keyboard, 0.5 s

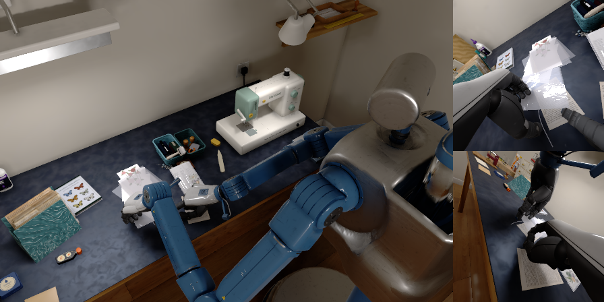R -111 1335 945, -22 97 5, -96 -23 17, 0, tips 46 111 134, 41 157 172, 8 57 91, -14 53 84, -31 54 77. L -288 1302 905, 8 100 -5, 84 -10 -53, 84, tips 22 -14 177, 30 -119 178, 6 -119 178, -18 -120 173, -39 -123 156. Camera 1328, 2 70 71, 100 -3 0

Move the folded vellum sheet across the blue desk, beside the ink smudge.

R> index 0 -1 1 L> a34 s27
